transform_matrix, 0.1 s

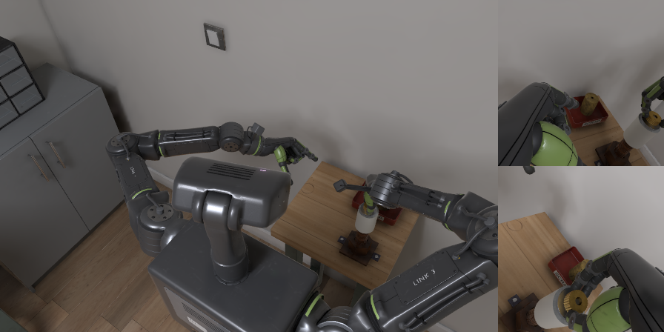R 460 -111 228, 0 0 -100, 93 37 0, 22, tips 15 28 124, 24 64 125, 7 65 125, -10 42 56, -22 41 51. L 452 92 263, -10 -78 -61, -99 13 0, 70, tips 15 12 123, 15 -102 125, 6 -44 74, -10 -40 66, -22 -39 60. Base. Camera -241 -273 1146, 52 42 -74, 57 -82 -7
right matrix: -0.370 0.929 0.004 0.460 0.929 0.370 -0.004 -0.111 -0.006 0.002 -1.000 0.228; gripper: 0.022; thumb: 0.015 0.028 0.124; index: 0.024 0.064 0.125; middle: 0.007 0.065 0.125; ring: -0.010 0.042 0.056; little: -0.022 0.041 0.051
left matrix: -0.082 -0.992 -0.100 0.452 -0.606 0.130 -0.785 0.092 0.791 -0.004 -0.612 0.263; gripper: 0.070; thumb: 0.015 0.012 0.123; index: 0.015 -0.102 0.125; middle: 0.006 -0.044 0.074; ring: -0.010 -0.040 0.066; little: -0.022 -0.039 0.060
base: 0.000 0.000 0.000

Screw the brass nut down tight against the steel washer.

right matrix: -0.074 0.997 0.002 0.461 0.997 0.074 -0.006 -0.110 -0.006 0.001 -1.000 0.228; gripper: 0.007; thumb: 0.017 0.047 0.118; index: 0.022 0.054 0.122; middle: 0.006 0.054 0.121; ring: -0.011 0.042 0.057; little: -0.021 0.041 0.051
left matrix: -0.082 -0.992 -0.101 0.452 -0.607 0.130 -0.784 0.091 0.791 -0.003 -0.612 0.263; gripper: 0.071; thumb: 0.016 0.012 0.123; index: 0.015 -0.105 0.124
